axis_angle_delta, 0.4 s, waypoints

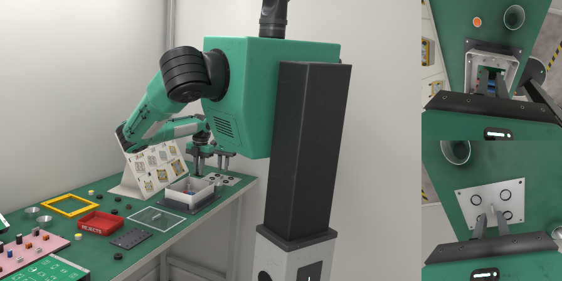R 682 -299 56, 0 0 -100, 85 52 0, 22. L 548 -84 113, 0 1 -100, -87 -49 -1, 15. Base. Camera -769 688 635, 82 -51 -24, -52 -85 6

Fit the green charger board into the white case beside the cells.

right position: 0.1 0.0 0.0
left position: -0.1 0.0 -5.8; rotation: -0.41 0.19 0.89 0.6; gripper: 0.0
base: 0.0 0.0 0.0
